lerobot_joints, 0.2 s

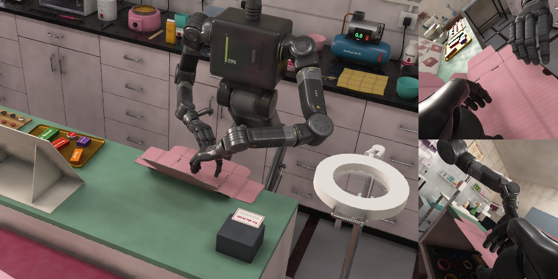R joints -23 21 -21 122 76 -25 -69, 294 -19 817, 44 55 -71, 44 56 70, 30, tips 15 25 124, 21 69 125, 4 70 125, -12 70 121, -27 72 109. L joints 53 30 -62 87 87 -66 -46, 446 43 834, -5 -5 -100, -2 100 -5, 57, tips 14 -11 124, 21 -82 125, 4 -83 125, -13 -84 121, -28 -86 110. Torso joints 305. Camera 1910 685 2005, -77 -34 -54, -43 90 5
{"right_j1.pos": -23.0, "right_j2.pos": 21.0, "right_j3.pos": -20.9, "right_j4.pos": 122.0, "right_j5.pos": 76.0, "right_j6.pos": -25.1, "right_j7.pos": -68.7, "right_grip.pos": 31, "right_thumb_x.pos": 15.1, "right_thumb_y.pos": 24.7, "right_thumb_z.pos": 124.5, "right_index_x.pos": 20.8, "right_index_y.pos": 69.4, "right_index_z.pos": 125.3, "right_middle_x.pos": 3.8, "right_middle_y.pos": 70.1, "right_middle_z.pos": 125.0, "right_ring_x.pos": -12.1, "right_ring_y.pos": 70.3, "right_ring_z.pos": 121.3, "right_little_x.pos": -27.5, "right_little_y.pos": 72.5, "right_little_z.pos": 109.3, "left_j1.pos": 53.5, "left_j2.pos": 30.0, "left_j3.pos": -61.8, "left_j4.pos": 87.4, "left_j5.pos": 86.9, "left_j6.pos": -66.4, "left_j7.pos": -45.6, "left_grip.pos": 59, "left_thumb_x.pos": 14.4, "left_thumb_y.pos": -10.9, "left_thumb_z.pos": 124.3, "left_index_x.pos": 21.4, "left_index_y.pos": -82.3, "left_index_z.pos": 125.4, "left_middle_x.pos": 3.8, "left_middle_y.pos": -82.5, "left_middle_z.pos": 125.5, "left_ring_x.pos": -12.6, "left_ring_y.pos": -83.6, "left_ring_z.pos": 121.4, "left_little_x.pos": -28.1, "left_little_y.pos": -85.6, "left_little_z.pos": 109.6, "t1.pos": 305.3}

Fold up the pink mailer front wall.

{"right_j1.pos": -20.5, "right_j2.pos": 19.2, "right_j3.pos": -22.2, "right_j4.pos": 118.2, "right_j5.pos": 76.4, "right_j6.pos": -24.0, "right_j7.pos": -70.0, "right_grip.pos": 32, "right_thumb_x.pos": 15.3, "right_thumb_y.pos": 24.0, "right_thumb_z.pos": 124.7, "right_index_x.pos": 20.8, "right_index_y.pos": 70.0, "right_index_z.pos": 125.3, "right_middle_x.pos": 3.8, "right_middle_y.pos": 69.9, "right_middle_z.pos": 124.9, "right_ring_x.pos": -12.1, "right_ring_y.pos": 69.9, "right_ring_z.pos": 121.3, "right_little_x.pos": -27.3, "right_little_y.pos": 73.2, "right_little_z.pos": 109.3, "left_j1.pos": 54.3, "left_j2.pos": 28.1, "left_j3.pos": -63.2, "left_j4.pos": 83.5, "left_j5.pos": 87.2, "left_j6.pos": -69.0, "left_j7.pos": -49.2, "left_grip.pos": 76, "left_thumb_x.pos": 15.4, "left_thumb_y.pos": -0.9, "left_thumb_z.pos": 124.3, "left_index_x.pos": 21.4, "left_index_y.pos": -93.3, "left_index_z.pos": 125.4, "left_middle_x.pos": 3.8, "left_middle_y.pos": -93.5, "left_middle_z.pos": 125.5, "left_ring_x.pos": -12.6, "left_ring_y.pos": -93.6, "left_ring_z.pos": 121.4, "left_little_x.pos": -27.1, "left_little_y.pos": -91.6, "left_little_z.pos": 108.6, "t1.pos": 305.4}
